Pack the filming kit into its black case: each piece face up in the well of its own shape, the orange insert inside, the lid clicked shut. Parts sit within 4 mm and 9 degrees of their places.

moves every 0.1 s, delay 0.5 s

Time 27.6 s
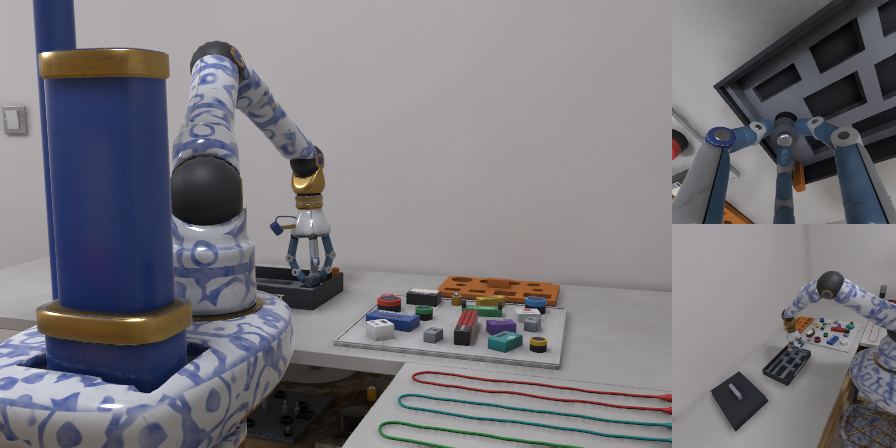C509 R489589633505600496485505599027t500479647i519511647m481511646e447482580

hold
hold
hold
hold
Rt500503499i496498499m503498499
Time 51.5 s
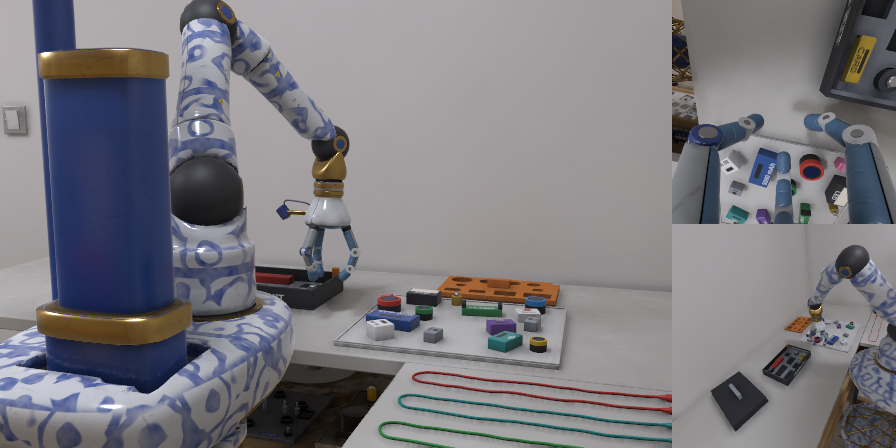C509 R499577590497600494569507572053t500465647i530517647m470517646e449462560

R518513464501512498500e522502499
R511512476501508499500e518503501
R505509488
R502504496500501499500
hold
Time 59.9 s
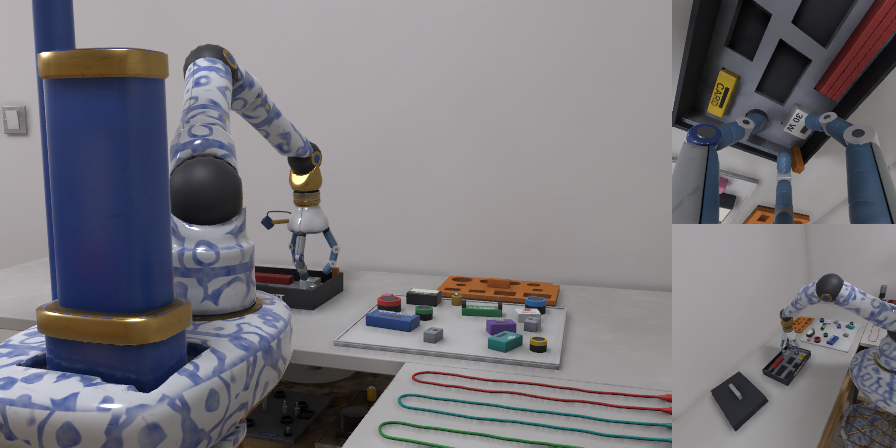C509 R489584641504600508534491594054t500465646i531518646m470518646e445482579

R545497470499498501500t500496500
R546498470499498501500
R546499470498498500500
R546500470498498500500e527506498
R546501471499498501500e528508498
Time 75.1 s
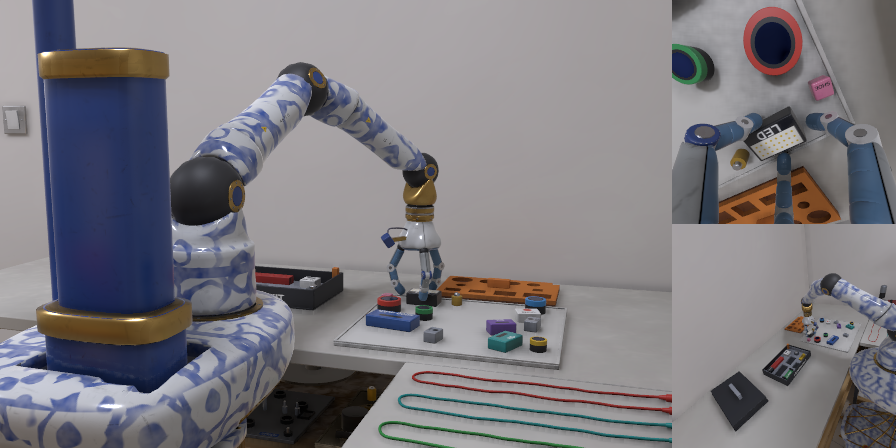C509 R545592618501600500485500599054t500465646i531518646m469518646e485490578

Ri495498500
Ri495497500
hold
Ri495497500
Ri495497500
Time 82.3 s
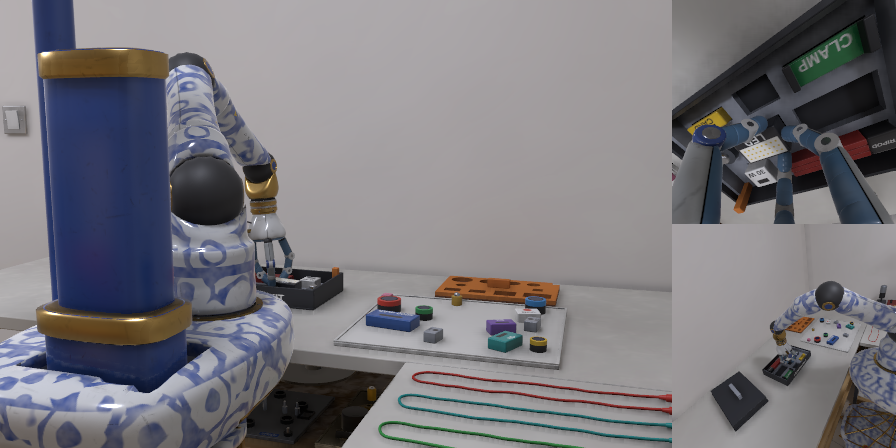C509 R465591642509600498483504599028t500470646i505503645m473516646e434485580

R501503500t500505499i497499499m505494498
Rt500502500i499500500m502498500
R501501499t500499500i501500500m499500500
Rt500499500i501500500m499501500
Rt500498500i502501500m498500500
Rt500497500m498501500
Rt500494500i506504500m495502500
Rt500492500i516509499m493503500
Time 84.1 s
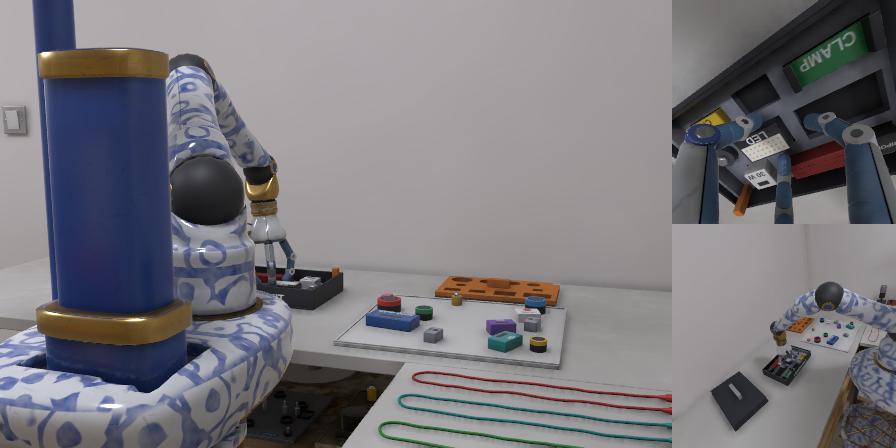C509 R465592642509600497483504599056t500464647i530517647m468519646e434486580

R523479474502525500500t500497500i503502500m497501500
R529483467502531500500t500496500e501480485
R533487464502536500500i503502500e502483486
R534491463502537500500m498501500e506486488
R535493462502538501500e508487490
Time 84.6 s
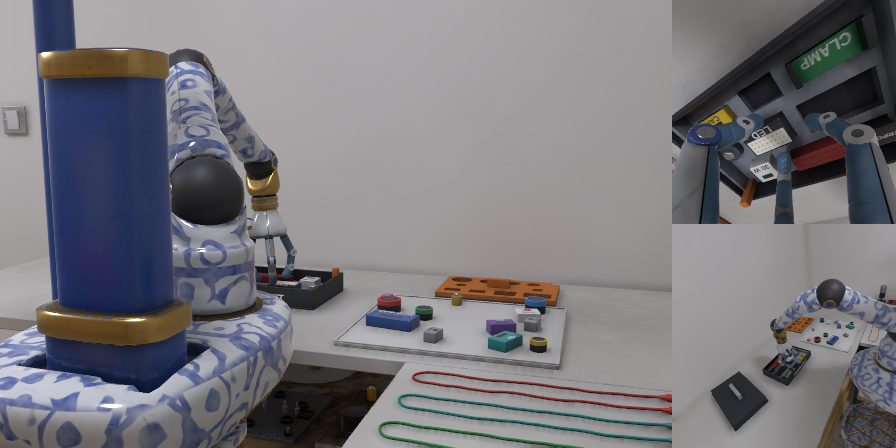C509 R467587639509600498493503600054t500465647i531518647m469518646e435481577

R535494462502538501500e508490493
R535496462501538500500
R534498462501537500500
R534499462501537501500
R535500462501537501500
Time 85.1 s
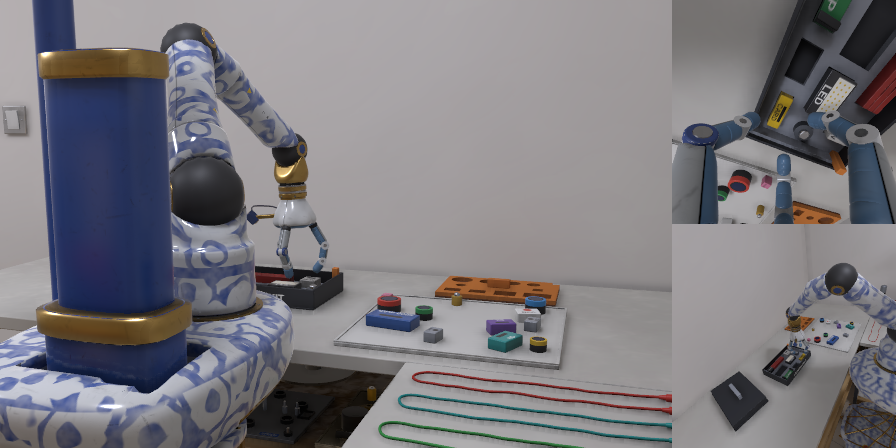C509 R485580620506600499555498584062t500461647i534520647m466519646e438472570

R535501462501538501500
R534504462500537501500e516506507
R533506463500537501500e518510510
R532510465500535500500
R529513468500531501500
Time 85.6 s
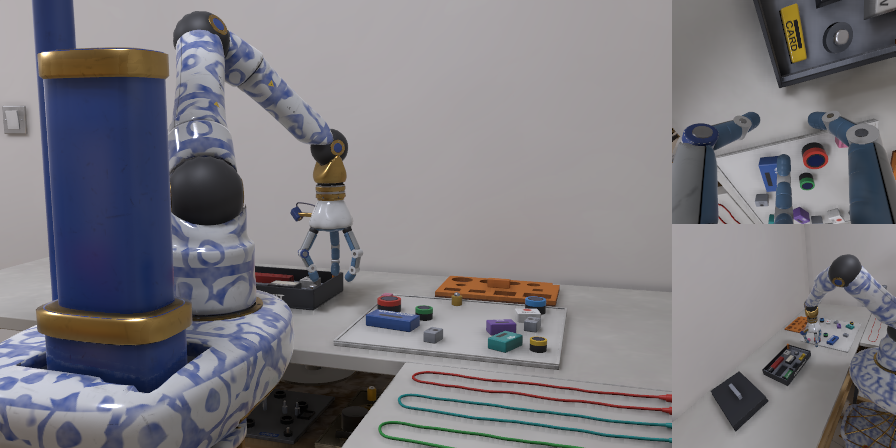C509 R504579600502600500596498527062t500461647i534520647m466519646e445469568

R520514478499521501500
R510513488499511500500
R503507496500504499500
R501502499
R500500500500500500500
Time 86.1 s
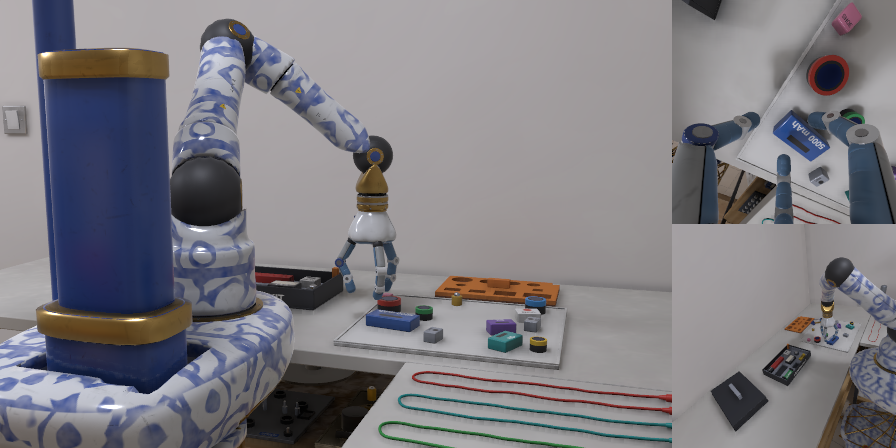C509 R520583582500600500594500467062t500461647i534520647m466519646e454472572

hold
hold
R500507500500500499500
R500514501
R500514501
R500510500t500503500i497498500m502499500
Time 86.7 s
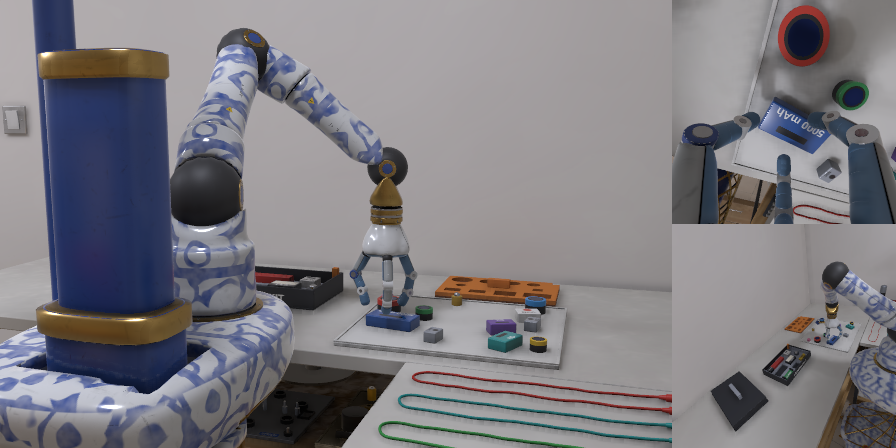C509 R525587577500600500588500452062t500461647i534520647m466519646e460475575

R500506499500501500500t500505500i496497500m504498500
R500502500t500505500i496497500
R500500500500500500500t500502500i495497500m504498500
Rt500499500m504498500
Rt500502500i498499500m501499500
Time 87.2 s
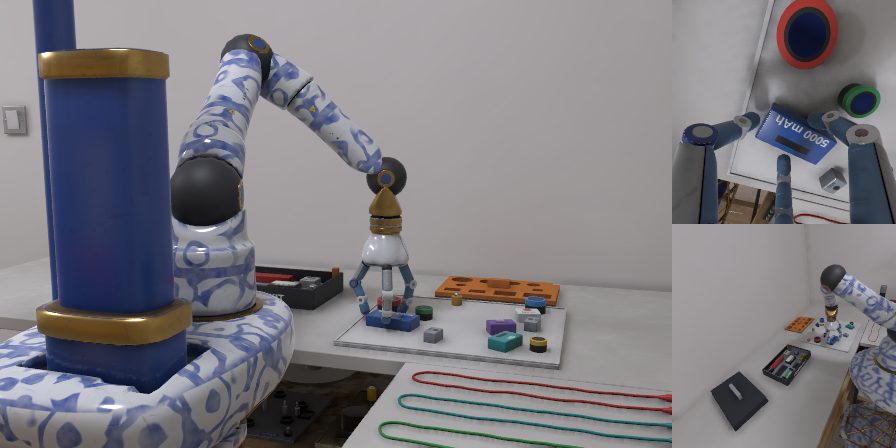C509 R525592578500600500588500452062t500461647i534520647m466519646e462478576

Rt500506499i494497498m505497499
Rt500509498i490495496m509495497
R500498500i489494496m510495497
R499492501500498500500t500508498i489494497m511494497
R496485505500494500500
R486481514501481499500e482486491
R476480524501467499500e476482487
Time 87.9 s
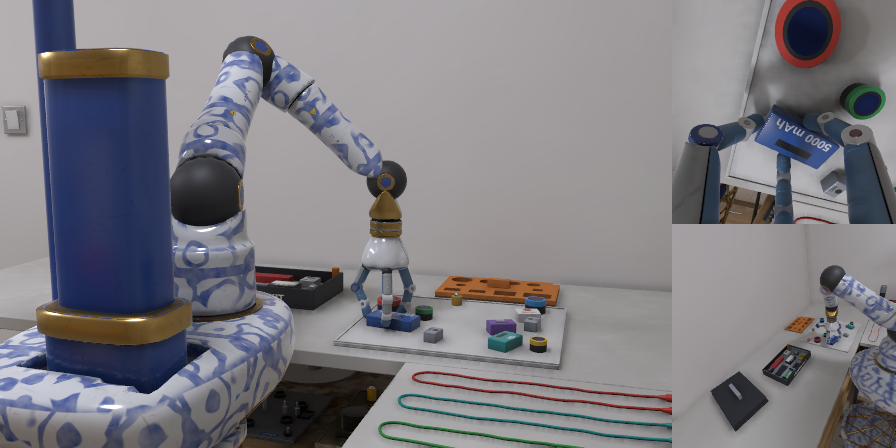C509 R525593577500600500587500452051t500467647i529516647m470517646e462478577

R470484529501460499500e478483485
R470488531501458499500e481486486
R469491532501458499500e484488487
R468493532502458499500e487490489
R468495532502457499500e489492490
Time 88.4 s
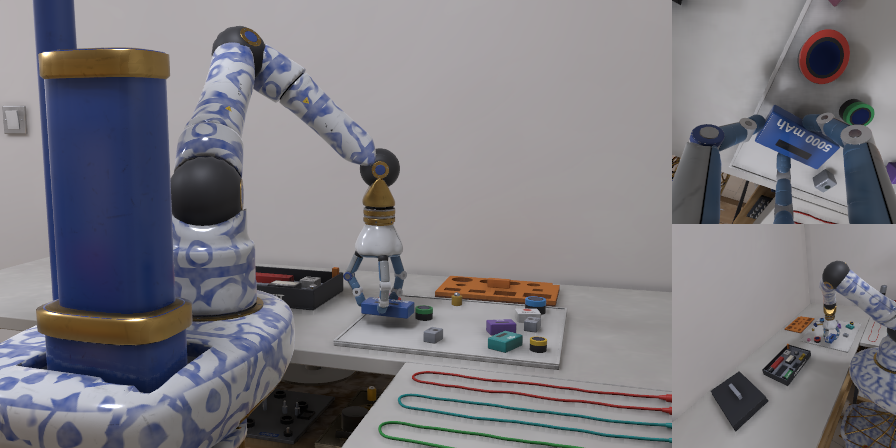C509 R519586583501600501597499478049t500467646i528516647m471516646e455472573

R469496531501457498500
R469496531501458498500m511496497
R469496531501458498500
R469498531501458497500
R469499531501458497500
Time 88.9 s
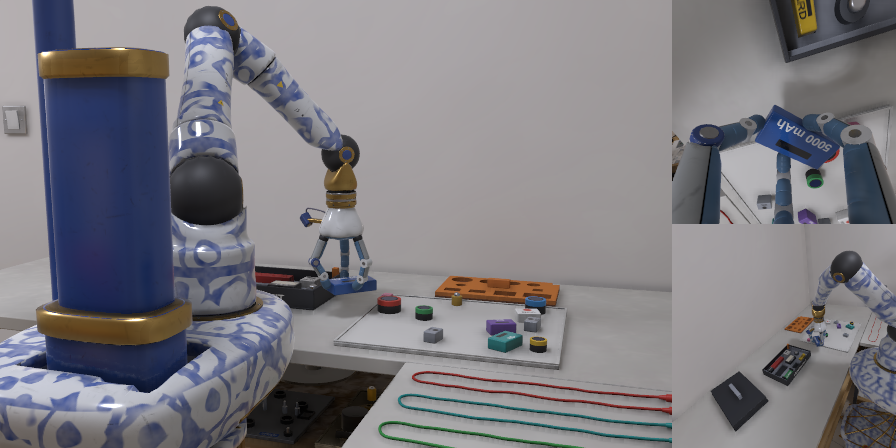C509 R503582599502600504588496547049t500467646i528516647m471516646e448467567

R468499532501458497500e492504503
R468500532501458497500
R468501531500458497500
R469502531500457496500
R469504531501458496500
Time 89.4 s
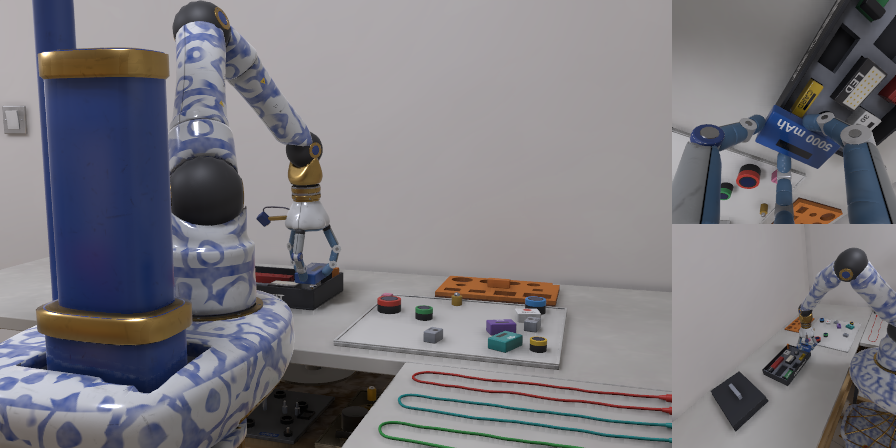C509 R484580617504600507519493598049t500468646i529516647m471517646e443465564

R469505531501459496500i488495496
R469508531500459496500
R472511528500462496500e494517514
R480513520500473497500e494515512
R488512511501484498500
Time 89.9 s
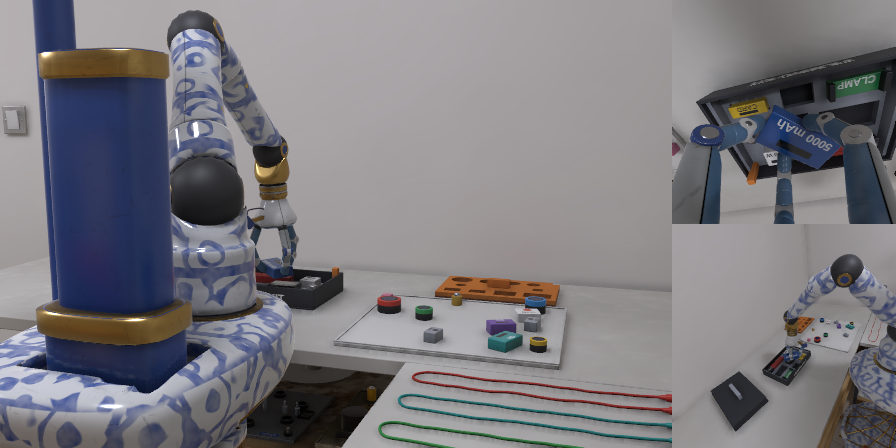C509 R467581634505599510443495582049t500468646i529516647m471517646e440470568

R495507504501493500500
R499502501
hold
hold
hold
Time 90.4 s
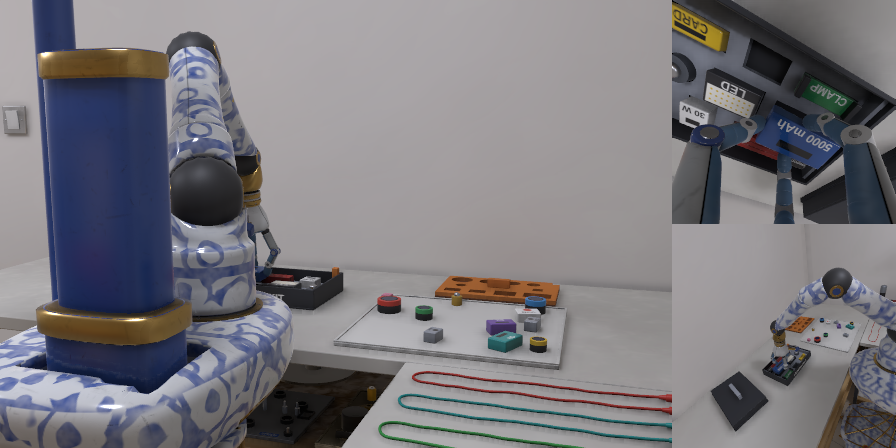C509 R454588647507599512407502536049t500468646i529517647m471517646e438477575

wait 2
R502502500498500499500
R503504500496500498500
R502505500i488496496
R500504500
R499504499
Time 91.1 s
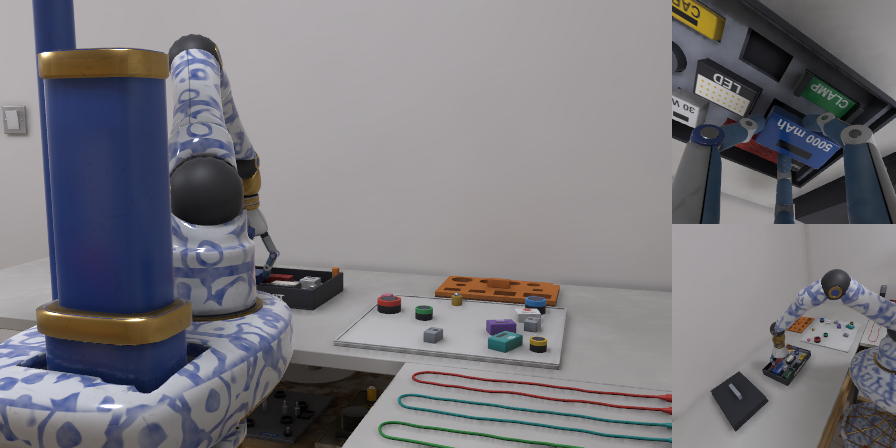C509 R454588647506599512406501535049t500468646i529517647m471517646e438478575

R498503499
R498501499
hold
hold
hold
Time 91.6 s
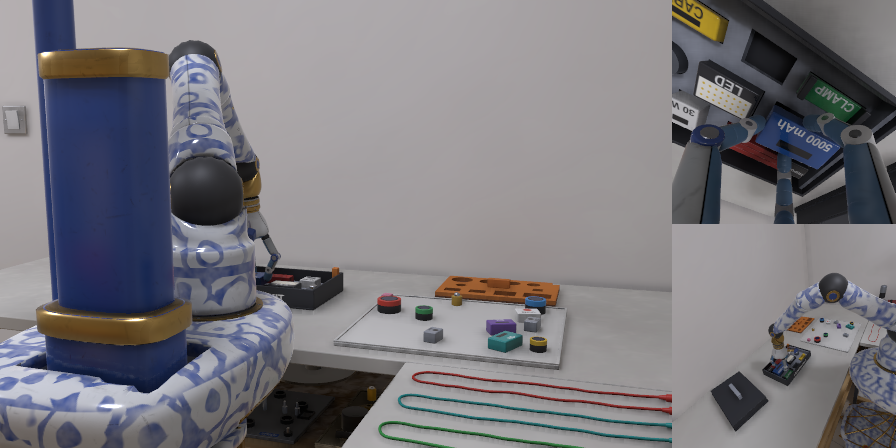C509 R455591647508599509406504534049t500468646i528517647m471517647e438480577

hold
R500500500t500503499i494498498m506498498
Rt500501500i499500500m501500500
Rt500499500i501500500m499500500
Rt500498500i501501500m499501500
Rt500497500i501501500m498501500
Rt500496500i503502500m497502500
Ri503501500m498501500
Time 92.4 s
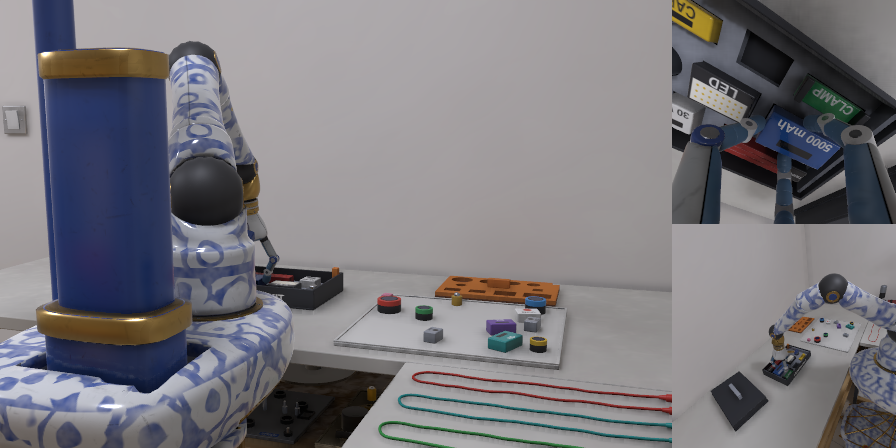C509 R454591647508599509406504535050t500468646i529517647m471517647e437481577

Rt500498500
Rt500499500
Rt500499500
hold
hold
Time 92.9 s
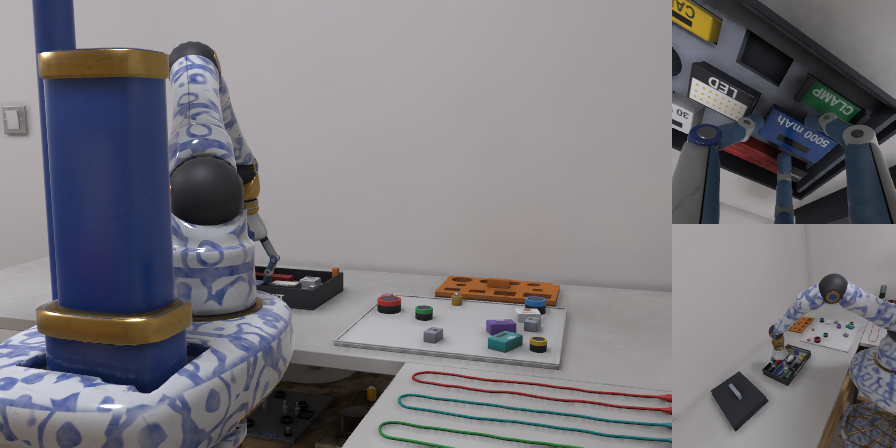C509 R454591647508599509406504535057t500464647i531519647m468519647e437480577

R502492499499501500500
R507485496499504500500t500497500i502501500m497501500
R520482487500511501500
R534483477501517502500
R543486472501521502500
R545489470500523502500
R545492471500523502500e514488490
R545494470500523502500e514491492
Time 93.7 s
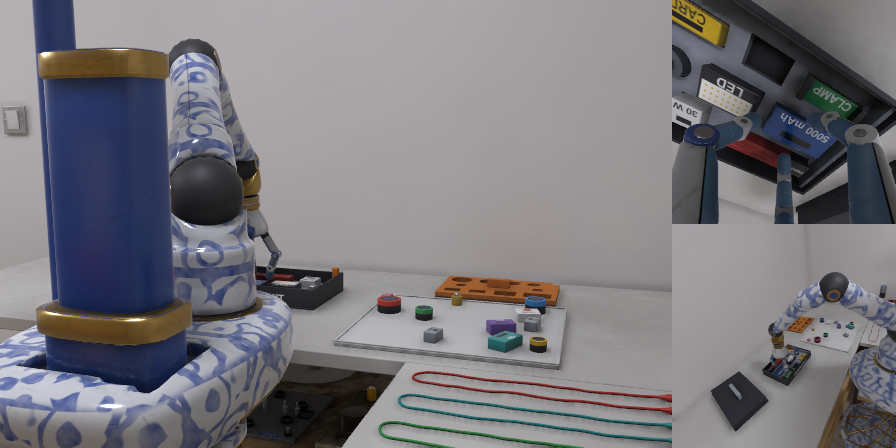C509 R455588646508599508407504537060t500462647i533519647m467519647e438479576

R546495470499524502500e516493493
R547495470499524502500e518494494
R546496470500523502500e518495495
R545497471500523502500
R546498470499524502500
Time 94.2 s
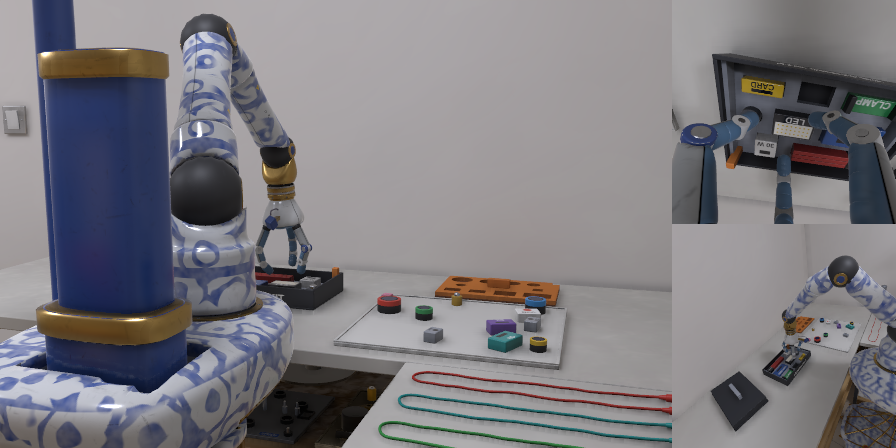C509 R480581631506600507431499572064t500460647i534520647m465520647e448468568

R546498471499524501500
R547499470500524501500
R546499470500523501500
R546500470500523501500e522507503
R545501471499523502500e522510505
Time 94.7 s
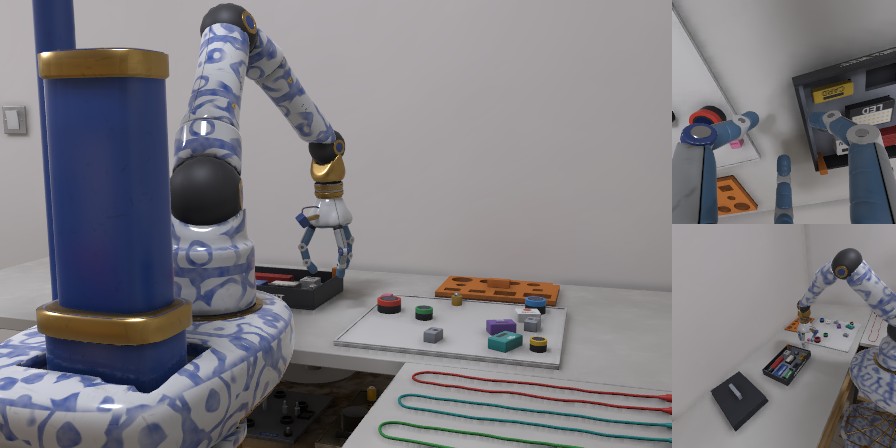C509 R505579614504600505469496595064t500459647i534520647m465520647e459466566

R547501470499524501500e526512504
R547502469500524501500e528513502
R546502470500523501500
R546503470499524501500
R546505470499524500500
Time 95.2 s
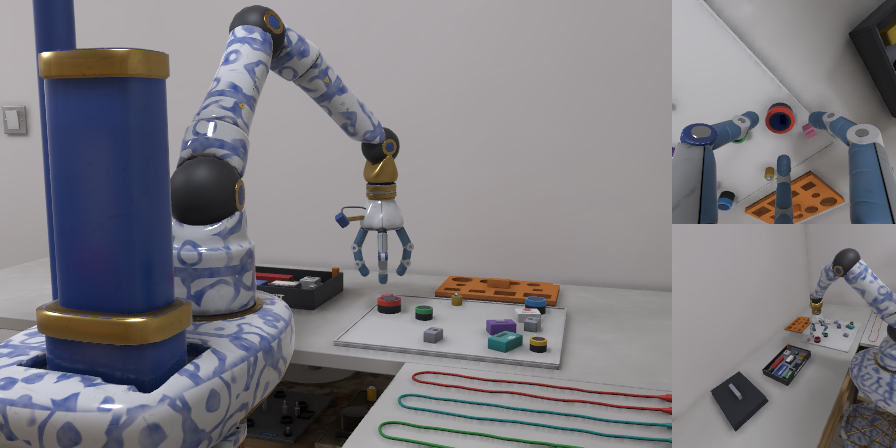C509 R530579598503600503513496599064t500459647i534520647m465520647e471469567

R545507470499523500500
R544509471500522500500
R541511474500521500500
R529512481500515500500e524522499
R517512489500509500500e514517501
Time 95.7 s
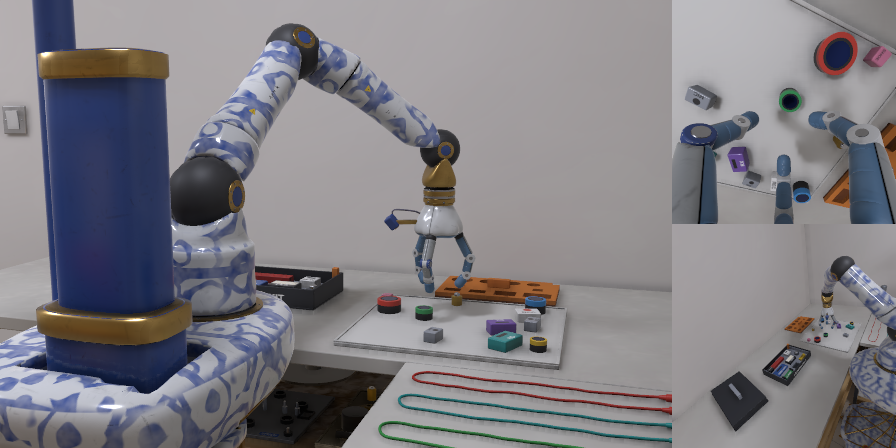C509 R553580584501600501552498586064t500459647i534520647m465520647e484475567

R507508496e506507500
R502503498500501499500
hold
hold
hold
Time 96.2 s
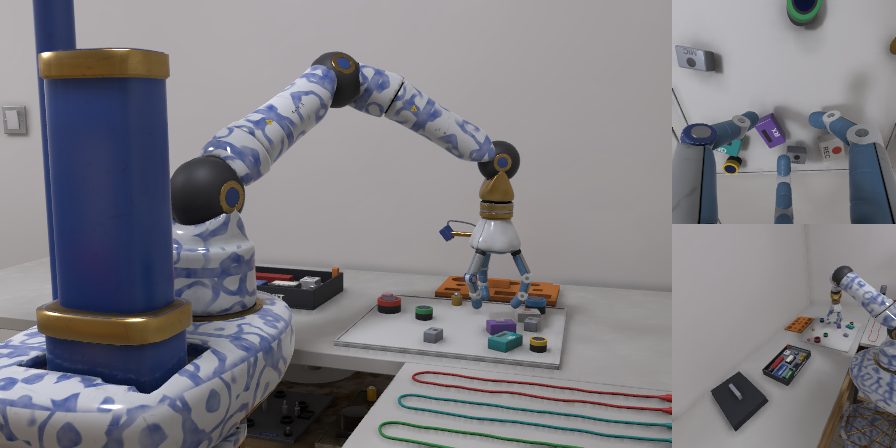C509 R576586569500600500581500559064t500459647i534520647m465520647e503489566

R499507500
R499513499500501500500
R500514499
R500510499t500503500i497498500m503499500
R500506499t500505500i495497500m505498500
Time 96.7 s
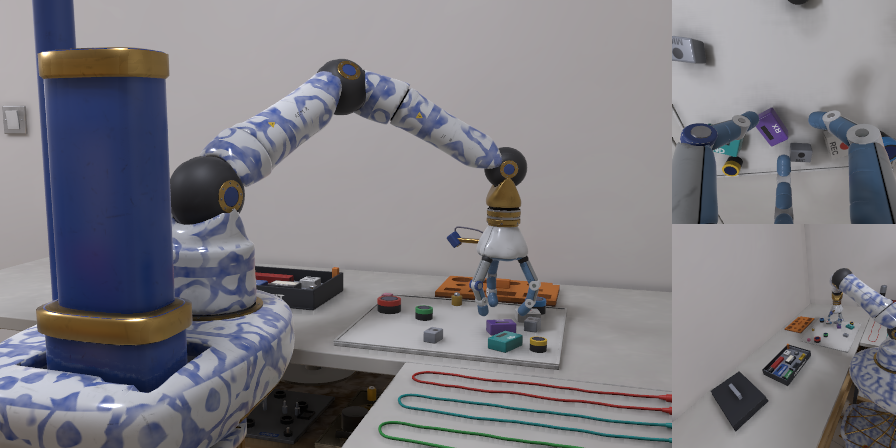C509 R577587568500600500582500557064t500459647i534520647m465520647e503490566

Rt500505500
Rt500505500m504497500
Rt500504499i495497499m505497499
Rt500506499i493495498m508495498
R499499501
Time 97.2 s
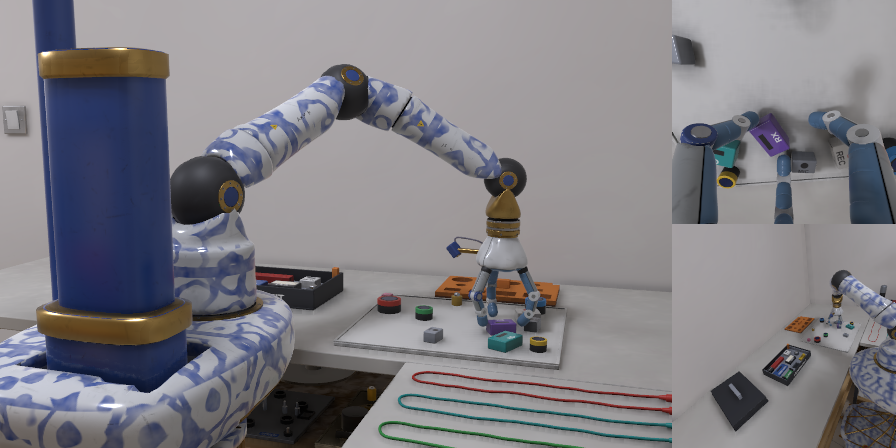C509 R577593568500600500582500557062t500461647i533519647m466520647e505492567

R498492501499499500500t500506499i495497499m507494498
R494485503500496500500t500505499i498499500m504494499
R480481510500487500500t500503499i501501500m502494499
R466480518500477501500m501495499
R456482523500470501500t500502499i503502500m501496499
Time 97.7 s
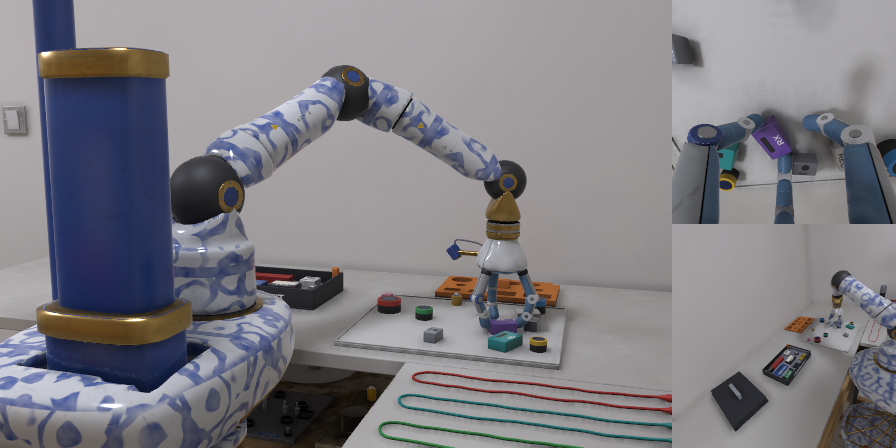C509 R577593568501600500582500557050t500465646i527516646m471518647e505492567

R454487523501468501500t500502500i503502501e466474500
R452489523501468501500m501497500
R451491524500467501500t500504499i499500500m503495499
R452492524500467501500m504495499
R452494524500467501500i499499500m504496499
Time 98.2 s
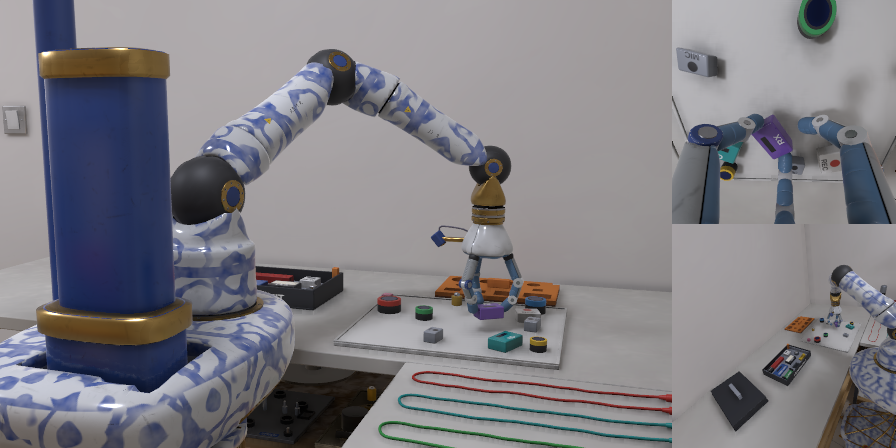C509 R566584573500600500566500575048t500465647i524514645m471518647e493480566

R452494524501467501500t500502499m503496499
R451495525501467501500i501500500m503497499e475486494
R452496524500468501500t500502500
R451497525501467500500t500503500m503496499
R451498524501467500500t500504500i499499500m504495499
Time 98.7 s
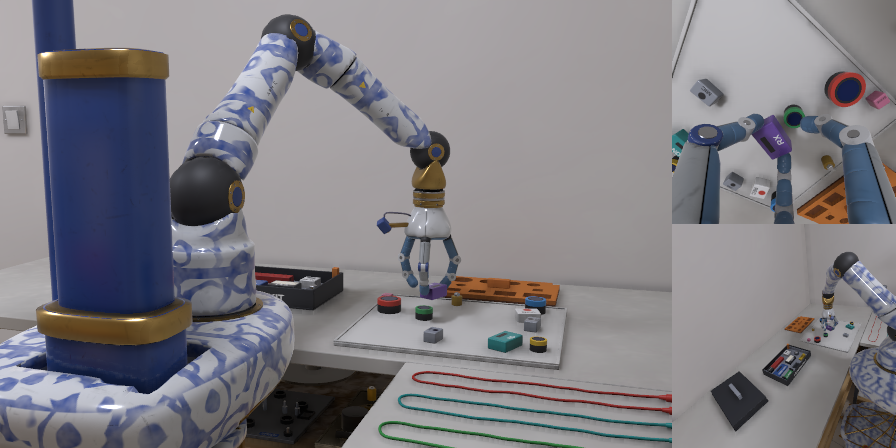C509 R542580585500600501517499599049t500466647i525515646m470518647e480470564

R451498524501467501500
R452499524501468501500i499500500m504496499
R453501523501468501500t500503499i501501500m502496499
R452502524501467500500t500502499m502497499e484501503
R452503524502468500500i502501500m501497499e484502505
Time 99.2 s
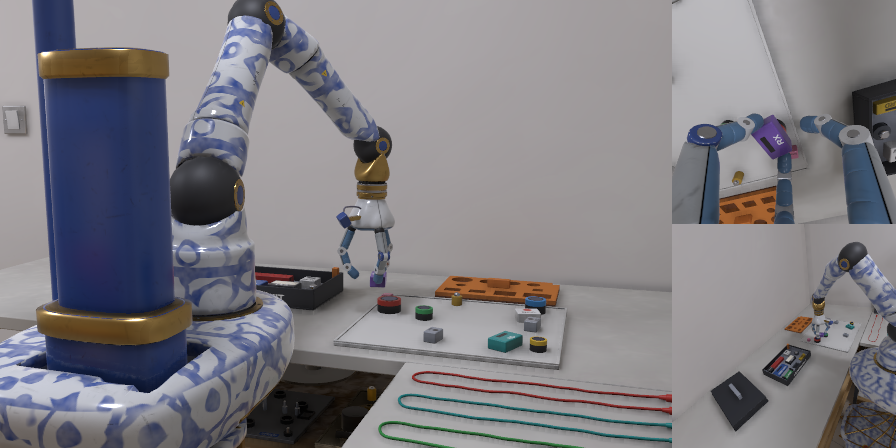C509 R513578599499600502451498587050t500465647i526515646m470518647e465462559

R452505523502468501500e487504506
R454508523501468501500m502497499
R455513523501469500500t500504499i498499500m504496499
R459517520502474500500t500505499i497498500m506495499
R473518513502482500500i496498499m506495498
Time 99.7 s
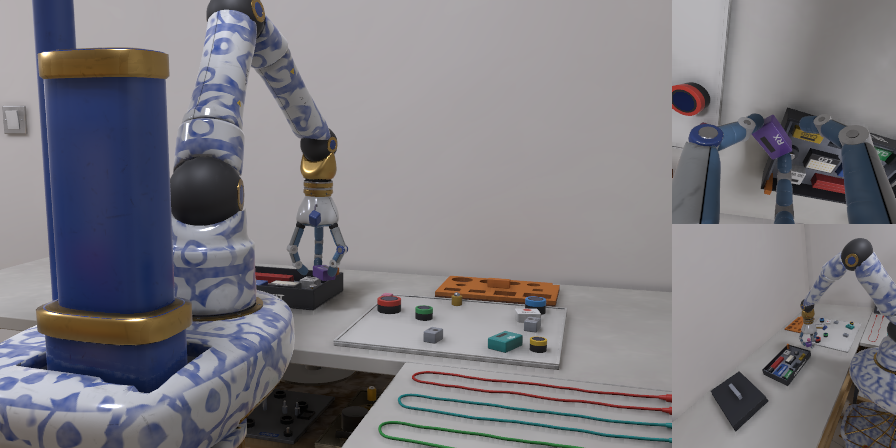C509 R487578612499600502409498542050t500465647i526515646m470518647e456461559

R487515506501491501500i498499500
R495509502t500504499i501500500m503496499
Rt500503499i502501500m502496499
R500500500501500500500t500502500i503502501m501496500
Rm501497500
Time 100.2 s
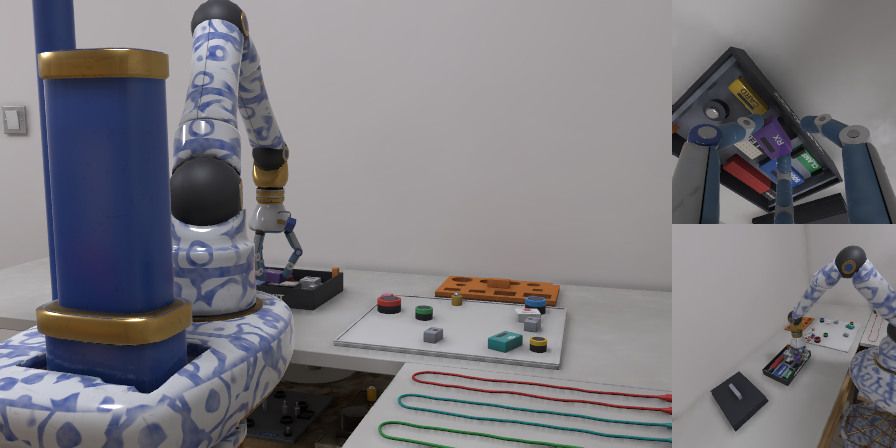C509 R463585623498600502401498488049t500466647i525514646m471518647e451466566

hold
Ri501501500
Rt500502499
Ri501501500m501498499
hold
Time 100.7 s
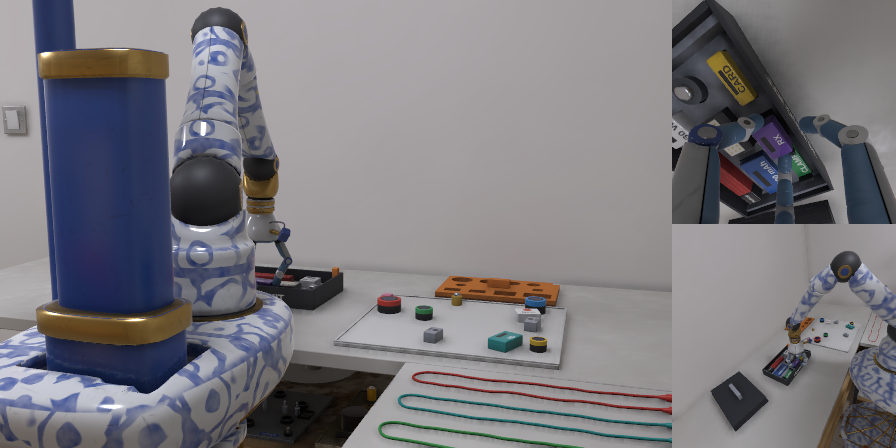C509 R461589624497600503401498483050t500465647i525515646m470518647e451467567

Rm502497499
R501500500499500500500t500504499i497498499m505496498
R502502501498500501500t500505499i496497499m507495498
R503504501498500501500i496497499
R502505501498500501500
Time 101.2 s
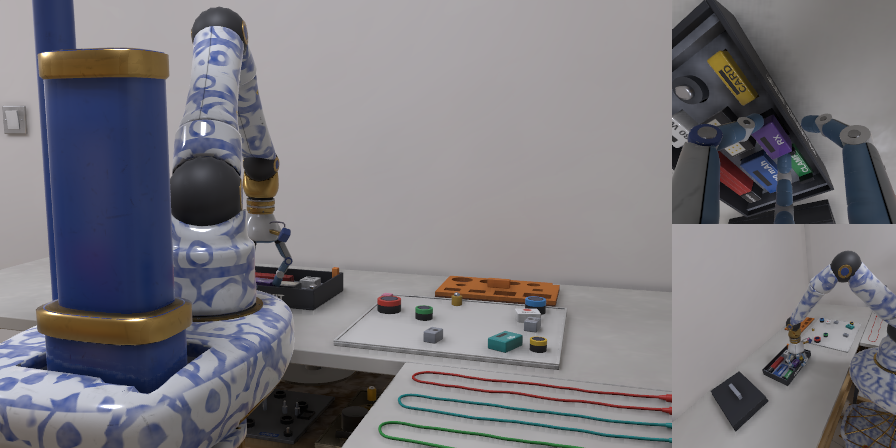C509 R461589624497600503401498483051t500465647i527516646m469518647e451467567

R501505500499500500500t500504499i499500500m503495499
R501505500t500503499i502501500m502495499
R501504499t500502500i503502501m501496500
R500502500m500496500
R500501500m501497500
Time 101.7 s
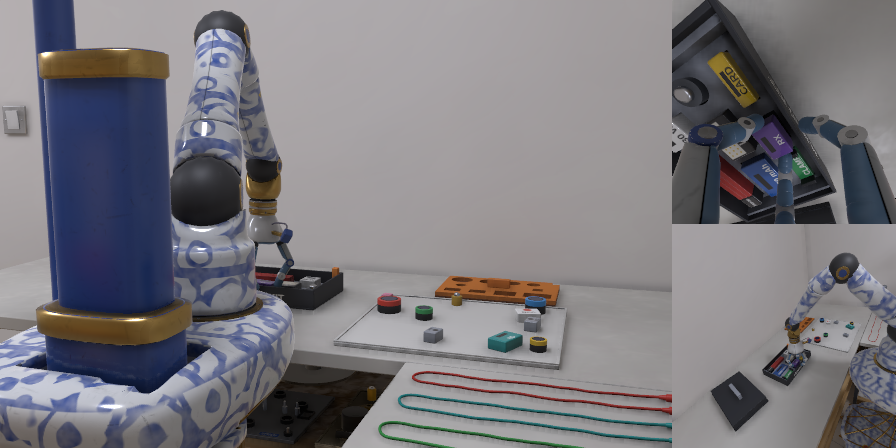C509 R462590625496600500401496483047t500466647i523513645m472519646e452469569

Ri501501500
Rt500502499i501501500
hold
Ri501501500m502498499
Ri500499500m503497499
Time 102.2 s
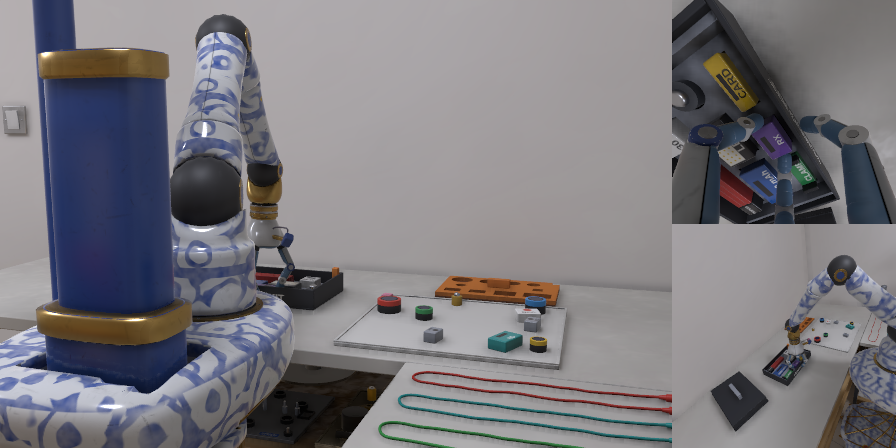C509 R462592625496600500401496483050t500465647i526515646m470518647e452470570

Rt500504499i498498499m505496498
Rm504497499
Rt500501500i499500500m501499500
Rt500499500i502502500m499500500
Rt500498500i503502501m498500500
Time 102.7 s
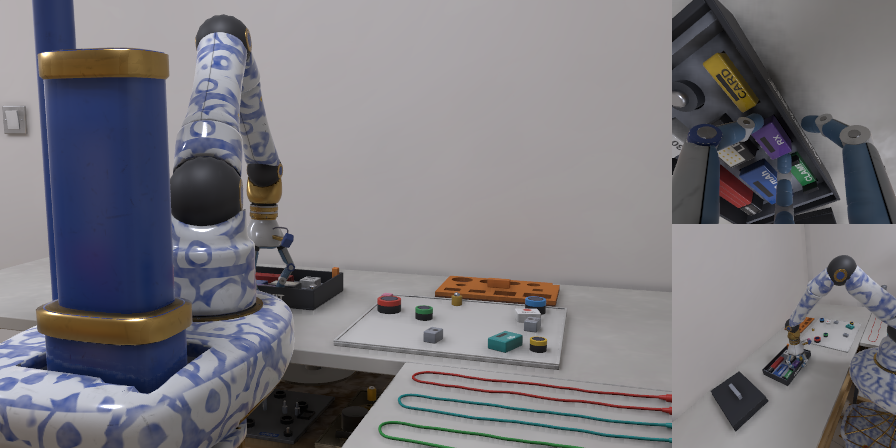C509 R462592625496600500401496483051t500465647i527516646m470518647e452470570

Rt500497500i504502501m497501500
Rt500497500i503502500m497501500
Rt500495500i507504500m495502500
Rt500497500m497501500
Rt500498500i505503500
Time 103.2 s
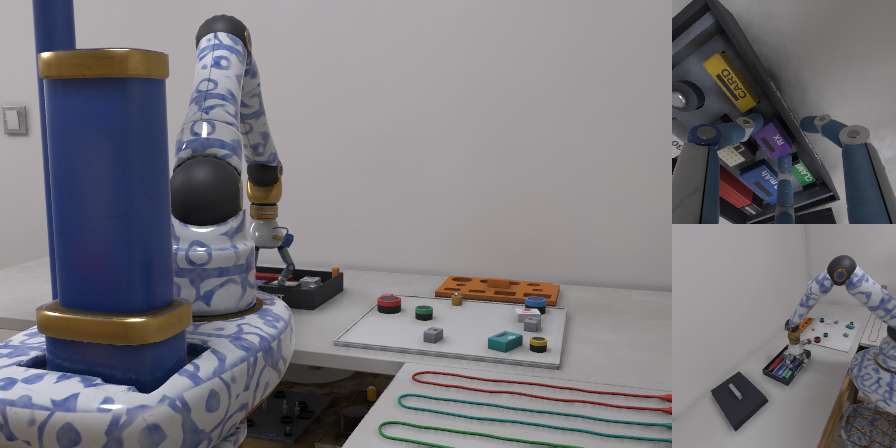C509 R462592625496600500401496483052t500464647i527516646m469519647e452470570

Ri503502500
hold
hold
R500493500500501500500
R499485501500505500500
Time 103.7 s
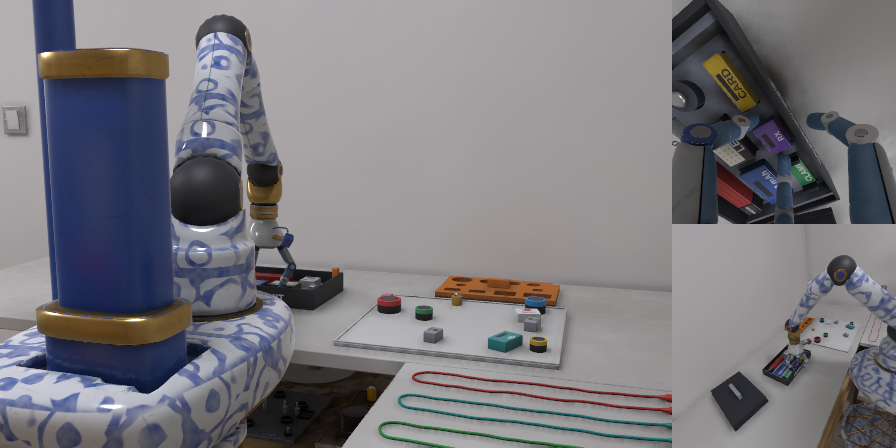C509 R462592625496600500401496483064t500459647i534520646m465520647e452470570

R498479503502517499500
R496476506503530498500t500497500i503501501m497501500
R495478508504537498500t500495500i504502501m495502500
R495481508505539498500t500503500i498499500m503498500e477493490
R495484508505540499500t500511500i492495500m509495500e476495490
R494486508506540500500t500512500i489494500m511494500
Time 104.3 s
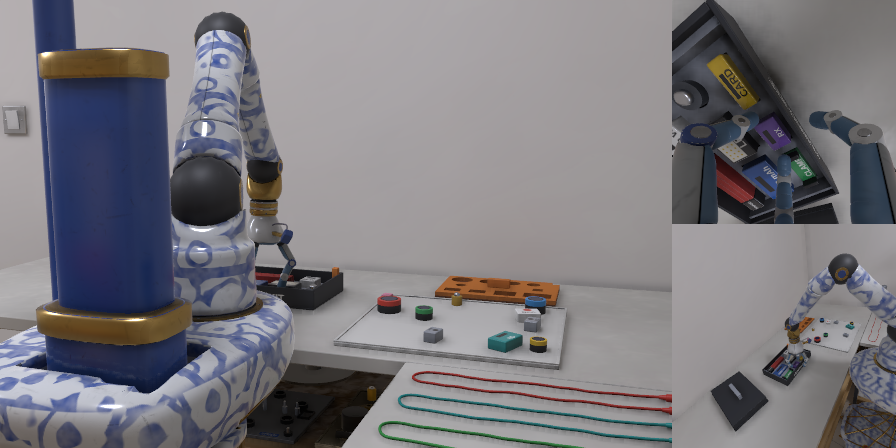C509 R462588625496600501401496490065t500459647i535521646m465520647e451467567

R495487509506540501500t500502499i496498499m504498499
R495488508507540502500t500505499i491495498m508496498
R495490508507538502500t500501500i499500500m501500500
R496493507507534502500t500505499i496497499m504497499
R497497506506526502500t500500501i501500501m499500501
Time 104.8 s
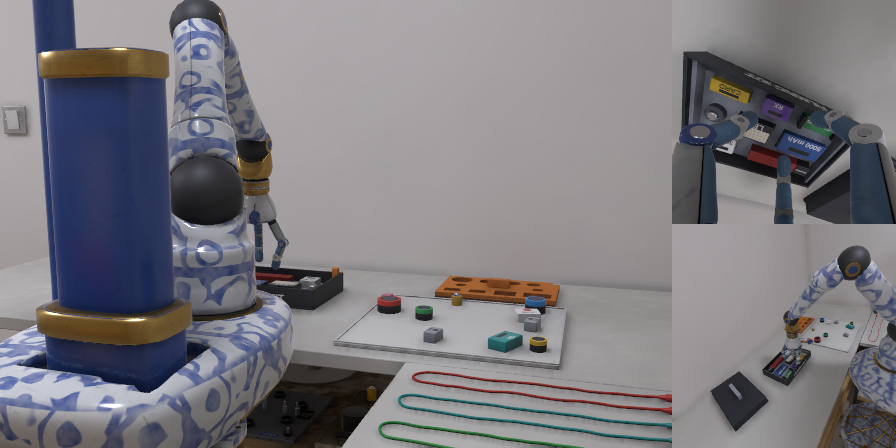C509 R459577629502599511417496556058t500464647i533519647m468518647e440464561

R498500503504517502500t500501500i498499500m502499500
R499501502502508501500t500504499i494497498m506497498
Rt500501500i501500500m499501500
R500500500500500500500t500499501i502501501m498501501
hold
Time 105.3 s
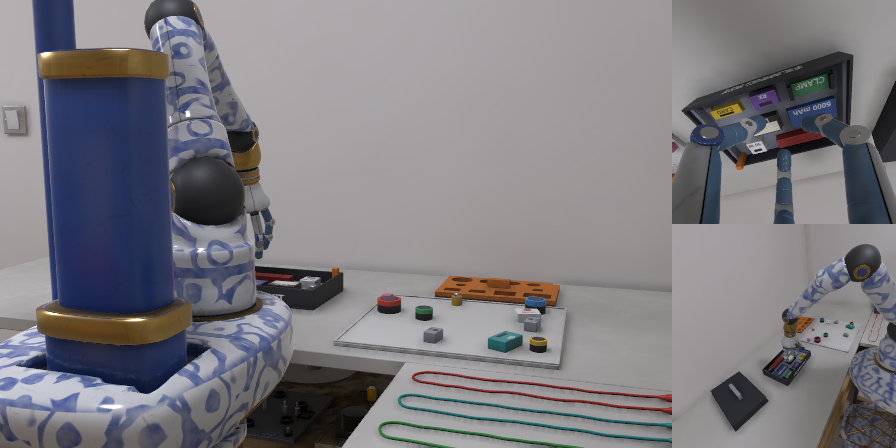C509 R456572634508598520472483594044t500469646i526515646m474515646e432463558

hold
hold
hold
R503493500500502500500e497499497
R509485500500505500500t500498500i502501500m498501500e498497495
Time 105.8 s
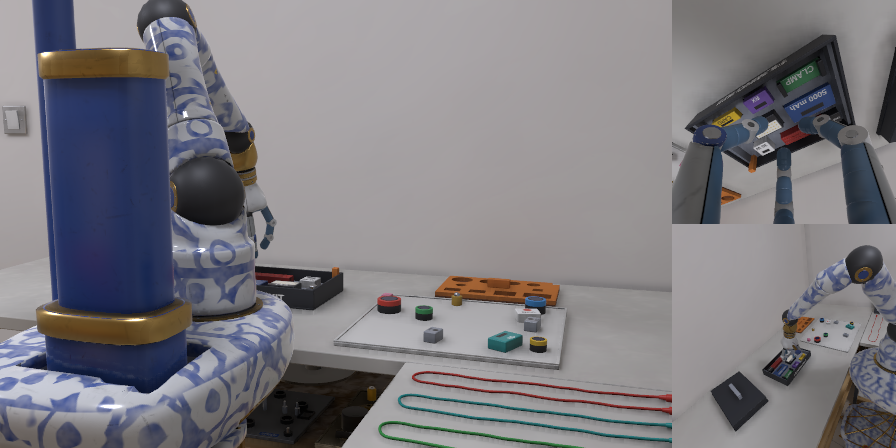C509 R456572635509597522483480596043t500470646i526515646m475515646e431464558

R525484502502514500500t500494500i505503500m494503500e501498499
R542488504503524500500e504503506
R552494504504529500500e505508512
R555498504505531500500e506511516
R555500504506532500500e507513519
R555502504506531500500e508515521
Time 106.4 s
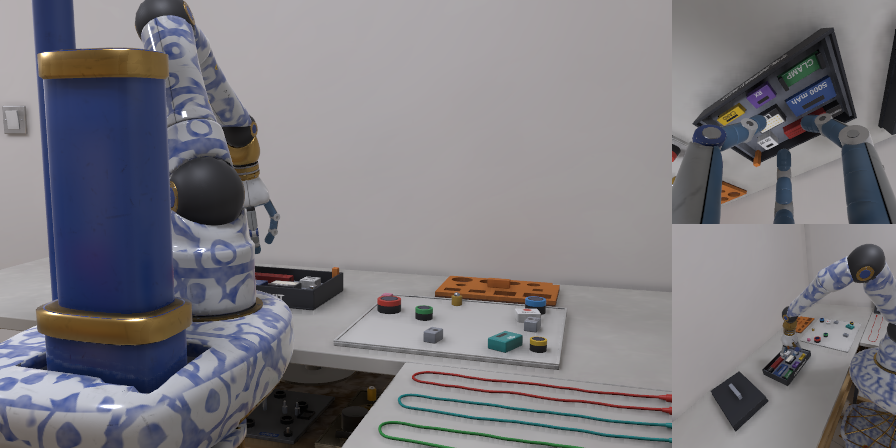C509 R461567635511597522493479597049t500467647i528516647m472516647e431463557

R556504504507531500500
R556505504508531500500
R555506504509531499500
R555507504510531499500
R555507504510530500500
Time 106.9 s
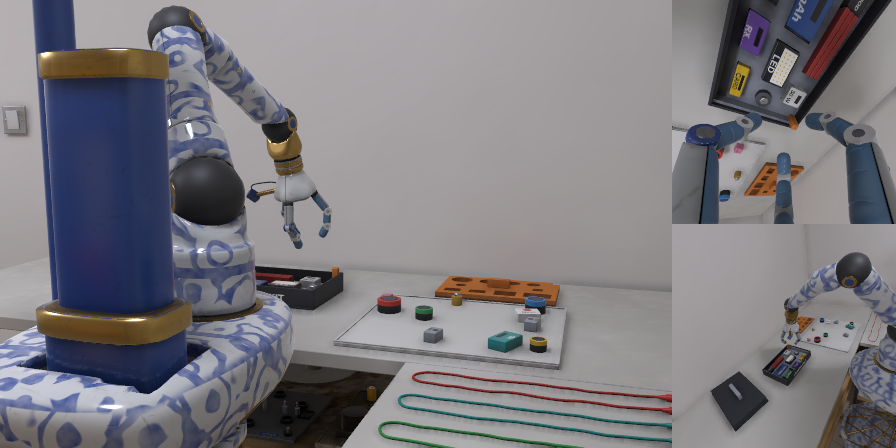C509 R491566638522595521547471583057t500463647i531518647m468518647e434469566

R556508503511530500500
R556509503512529499500e522527520
R555509504512529499500
R554510504513528499500
R554511504514528499500
